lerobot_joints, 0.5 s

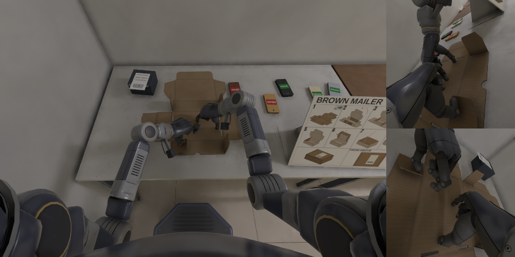R joints -1 25 -5 70 35 -76 -63, 519 -66 16, 1 0 -100, 40 92 0, 55, tips 15 -1 124, 15 95 125, 6 43 74, -10 40 66, -21 39 59. L joints 17 3 -28 92 42 -60 -51, 442 15 29, 10 -24 -97, -58 77 -25, 28, tips 16 -17 107, 16 -77 108, 6 -44 74, -10 -41 66, -21 -39 60. Torso joints 617. Base. Head 0 59. Camera 98 1 683, 51 0 -86, 0 -100 0
{"right_j1.pos": -1.3, "right_j2.pos": 25.1, "right_j3.pos": -5.3, "right_j4.pos": 69.9, "right_j5.pos": 34.7, "right_j6.pos": -76.0, "right_j7.pos": -62.9, "right_grip.pos": 58, "right_thumb_x.pos": 15.1, "right_thumb_y.pos": -1.3, "right_thumb_z.pos": 124.1, "right_index_x.pos": 15.2, "right_index_y.pos": 95.1, "right_index_z.pos": 125.3, "right_middle_x.pos": 6.4, "right_middle_y.pos": 43.1, "right_middle_z.pos": 74.2, "right_ring_x.pos": -9.8, "right_ring_y.pos": 40.2, "right_ring_z.pos": 65.7, "right_little_x.pos": -21.3, "right_little_y.pos": 38.6, "right_little_z.pos": 59.1, "left_j1.pos": 16.7, "left_j2.pos": 3.0, "left_j3.pos": -27.8, "left_j4.pos": 91.8, "left_j5.pos": 41.6, "left_j6.pos": -60.1, "left_j7.pos": -50.8, "left_grip.pos": 29, "left_thumb_x.pos": 15.9, "left_thumb_y.pos": -17.3, "left_thumb_z.pos": 106.6, "left_index_x.pos": 16.2, "left_index_y.pos": -77.0, "left_index_z.pos": 107.8, "left_middle_x.pos": 6.1, "left_middle_y.pos": -43.6, "left_middle_z.pos": 74.2, "left_ring_x.pos": -10.1, "left_ring_y.pos": -40.5, "left_ring_z.pos": 66.2, "left_little_x.pos": -21.4, "left_little_y.pos": -39.2, "left_little_z.pos": 59.7, "t1.pos": 617.1, "forward.pos": 0.0, "left.pos": 0.0, "turn_left.pos": 0.0, "pan.pos": 0.0, "tilt.pos": 59.2}

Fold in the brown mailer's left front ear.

{"right_j1.pos": -1.0, "right_j2.pos": 23.8, "right_j3.pos": -4.9, "right_j4.pos": 68.8, "right_j5.pos": 35.6, "right_j6.pos": -74.6, "right_j7.pos": -64.2, "right_grip.pos": 42, "right_thumb_x.pos": 23.0, "right_thumb_y.pos": 0.9, "right_thumb_z.pos": 124.7, "right_index_x.pos": 14.9, "right_index_y.pos": 92.9, "right_index_z.pos": 125.6, "right_middle_x.pos": 6.4, "right_middle_y.pos": 43.1, "right_middle_z.pos": 74.3, "right_ring_x.pos": -9.9, "right_ring_y.pos": 40.0, "right_ring_z.pos": 65.3, "right_little_x.pos": -20.8, "right_little_y.pos": 38.7, "right_little_z.pos": 58.6, "left_j1.pos": 18.4, "left_j2.pos": 1.6, "left_j3.pos": -26.0, "left_j4.pos": 93.2, "left_j5.pos": 46.0, "left_j6.pos": -61.0, "left_j7.pos": -54.2, "left_grip.pos": 30, "left_thumb_x.pos": 17.0, "left_thumb_y.pos": -17.1, "left_thumb_z.pos": 106.2, "left_index_x.pos": 16.2, "left_index_y.pos": -77.2, "left_index_z.pos": 108.0, "left_middle_x.pos": 6.1, "left_middle_y.pos": -43.7, "left_middle_z.pos": 74.2, "left_ring_x.pos": -10.5, "left_ring_y.pos": -41.0, "left_ring_z.pos": 65.4, "left_little_x.pos": -21.1, "left_little_y.pos": -39.3, "left_little_z.pos": 59.8, "t1.pos": 616.2, "forward.pos": 0.0, "left.pos": 0.0, "turn_left.pos": 0.0, "pan.pos": 0.0, "tilt.pos": 59.2}
